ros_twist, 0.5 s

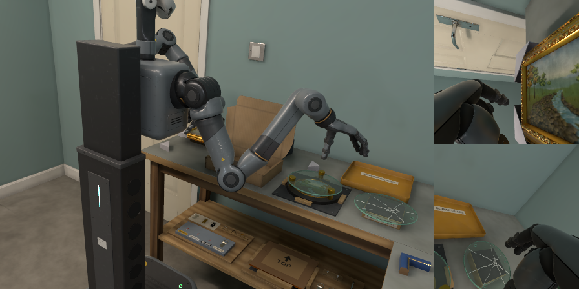R 271 -649 221, 13 -17 -98, 61 -77 21, 96, tips 17 -13 122, 29 106 123, 6 107 125, -18 107 121. L 448 125 77, -45 47 -76, -65 -76 -9, 66, tips 16 10 123, 29 -102 125, 6 -44 75, -13 -40 66. Base. Camera -825 -839 622, 80 48 -36, 54 -84 7

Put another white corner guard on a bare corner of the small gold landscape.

right_twist: {linear: {x: 0.000, y: 0.000, z: 0.000}, angular: {x: 0.00, y: 0.00, z: 0.00}}
right_gripper: {position: 0.096}
right_thumb: {thumb_x: 0.000, thumb_y: 0.000, thumb_z: 0.000}
right_index: {index_x: 0.000, index_y: 0.000, index_z: 0.000}
right_middle: {middle_x: 0.000, middle_y: 0.000, middle_z: 0.000}
right_ring: {ring_x: 0.000, ring_y: 0.000, ring_z: 0.000}
left_twist: {linear: {x: -0.028, y: 0.029, z: 0.120}, angular: {x: -0.15, y: -0.02, z: -0.01}}
left_gripper: {position: 0.066}
left_thumb: {thumb_x: 0.000, thumb_y: 0.000, thumb_z: 0.000}
left_index: {index_x: 0.000, index_y: 0.000, index_z: 0.000}
left_middle: {middle_x: 0.000, middle_y: 0.000, middle_z: 0.000}
left_ring: {ring_x: 0.000, ring_y: 0.000, ring_z: 0.000}
cmd_vel: {linear: {x: 0.000, y: 0.000}, angular: {z: 0.002}}
